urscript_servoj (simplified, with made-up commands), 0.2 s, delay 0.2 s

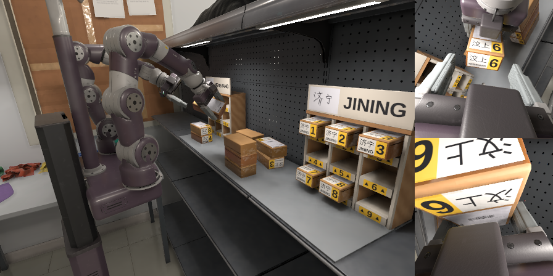R joints -20 -8 8 116 -25 30 -63, 452 -98 219, 61 -1 -79, 78 19 60, 73. L joints -12 -19 3 132 -108 -32 46, 380 4 279, 57 -64 -51, -77 -20 -61, 91. Torso joints 800. Base. Camera -146 -903 423, 53 79 -31, 82 -57 -6
right: servoj([-0.3467, -0.1363, 0.1341, 2.0280, -0.4402, 0.5292, -1.0969])
right: rq_move(57)
left: servoj([-0.2175, -0.3301, 0.0471, 2.2977, -1.8900, -0.5538, 0.7980])
left: rq_move(8)
set_torso([0.800])
set_base([0.000, 0.000, 0.0000])

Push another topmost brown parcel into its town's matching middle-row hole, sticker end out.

right: servoj([-0.3429, -0.1332, 0.1329, 2.0249, -0.4348, 0.5284, -1.1044])
right: rq_move(67)
left: servoj([-0.2090, -0.3298, 0.0492, 2.2978, -1.8862, -0.5604, 0.7892])
set_base([0.000, 0.000, -0.0001])
